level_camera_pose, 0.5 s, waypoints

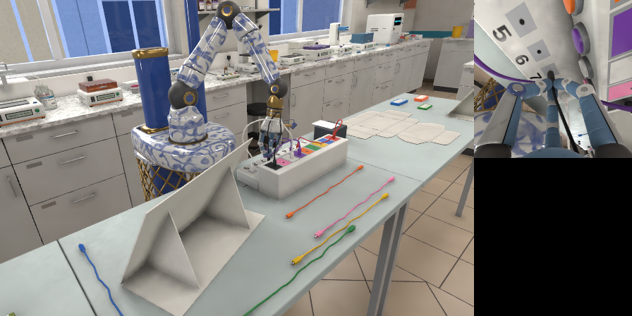R 103 501 1101, -15 98 -12, -22 -15 -96, 3, tips 0 -10 145, 8 5 146, -8 4 147. Base. Camera 593, -2 42 91, 100 4 0
R526625525485598488478485404003t500500500i500500500m500500500 B500500500

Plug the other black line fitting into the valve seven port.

R526627525493599486478485404001t500503500i499499499m502497499
